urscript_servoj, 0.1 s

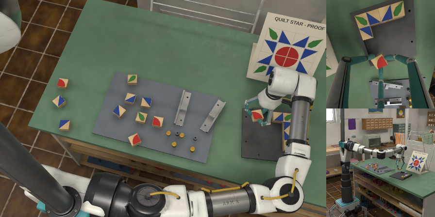R joints 67 71 -57 76 -100 96 38, 533 -515 83, 0 1 -100, -81 59 0, 38, tips 0 -26 199, 17 10 198, -25 16 199. Torso joints 326. Base. Camera -72 -283 1333, 39 10 -91, 25 -97 0
servoj([1.1753, 1.2469, -0.9959, 1.3338, -1.7414, 1.6751, 0.6695])
rq_move(200)
set_thumb([0.000, -0.026, 0.199])
set_index([0.017, 0.010, 0.198])
set_middle([-0.025, 0.016, 0.199])
set_torso([0.326])
set_base([0.000, 0.000, 0.0000])

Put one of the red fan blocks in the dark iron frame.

servoj([1.1700, 1.2788, -0.9841, 1.2121, -1.7540, 1.6592, 0.7020])
rq_move(222)
set_thumb([0.000, -0.021, 0.198])
set_index([0.016, 0.009, 0.198])
set_middle([-0.019, 0.009, 0.197])
